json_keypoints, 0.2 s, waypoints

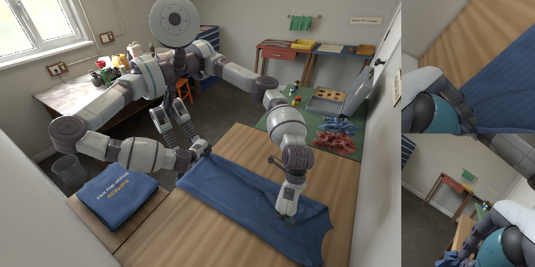R 468 -114 39, -12 44 -89, -25 85 46, 0, tips 23 52 151, 32 69 154, 6 67 153. L 967 -101 57, 19 21 -96, -34 93 14, 0, tips 20 -55 150, 32 -68 155, 5 -65 153. Base. Camera 1077 -549 797, -64 44 -63, 61 78 -8
{"right": {"points": [482.9, -167.7, 145.3, 470.4, -122.8, 34.3, 465.4, -105.8, 43.5], "thumb": [22.7, 52.1, 151.0], "index": [31.5, 68.7, 154.3], "middle": [6.1, 66.7, 153.1]}, "left": {"points": [943.6, -126.8, 171.6, 963.4, -92.0, 58.0, 970.2, -110.6, 55.3], "thumb": [20.0, -55.4, 150.5], "index": [31.9, -68.4, 154.9], "middle": [5.2, -65.4, 153.4]}, "base": [0.0, 0.0, 0.000]}

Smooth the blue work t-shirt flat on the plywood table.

{"right": {"points": [483.3, -169.8, 140.8, 470.1, -123.6, 30.4, 465.2, -106.7, 39.8], "thumb": [25.5, 76.6, 140.1], "index": [29.0, 49.4, 146.3], "middle": [6.6, 59.3, 149.3]}, "left": {"points": [943.0, -129.6, 158.3, 963.4, -93.9, 45.2, 970.2, -112.5, 42.3], "thumb": [25.0, -77.2, 140.0], "index": [28.7, -48.2, 145.9], "middle": [6.1, -58.2, 149.1]}, "base": [0.0, -0.1, 0.000]}
